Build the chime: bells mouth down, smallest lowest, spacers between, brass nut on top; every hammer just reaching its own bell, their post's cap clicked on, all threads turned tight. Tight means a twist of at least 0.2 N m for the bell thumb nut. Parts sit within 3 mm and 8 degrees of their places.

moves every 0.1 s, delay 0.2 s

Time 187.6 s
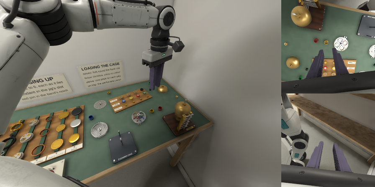C540 R551668255423546544550500587030e612584173 L518574349500600500425501434026e451504314

B527499479
B511500491
L498498498
hold
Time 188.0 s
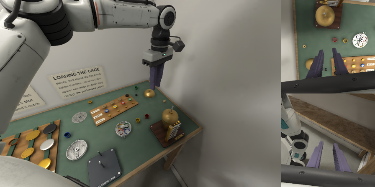C540 R551668255423546544549500587030e612583173 L518574348500600500425500434026e451504313

hold
hold
hold
hold
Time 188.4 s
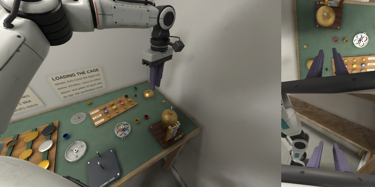C540 R551668256423546544549500587030e612584174 L518573348500600500425500434026e451504314

L509511510497488497497
L520522521495475494500
L527531530494466492500
L531533534495461489500
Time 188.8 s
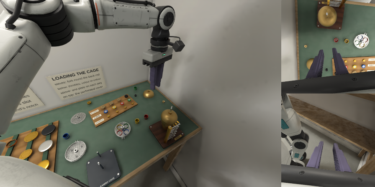C540 R551668256423546544550500587030e612584174 L519575350502600499430501429026e452506315

L533535537496459487500e521531505
L533536538498460487500
L530543536501464488500
L524548531502469490500
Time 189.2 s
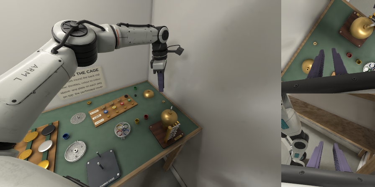C540 R551668256423546544550500587030e612584174 L534591366521598496486499401023e465523318

L514543519502481494500
L507532508501492497500
L503517503
hold
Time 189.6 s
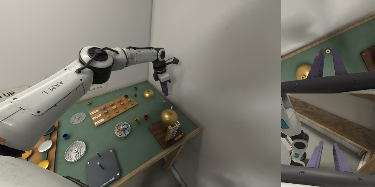C540 R551668255423546544550500587030e612583173 L542608376531595506522499402023e469533318

hold
hold
hold
hold
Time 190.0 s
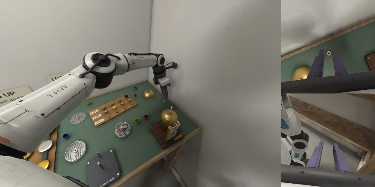C540 R551668256423546544550500587030e612583174 L542612377532594508524500403023e469536318

L499500499
hold
hold
hold
L499513500
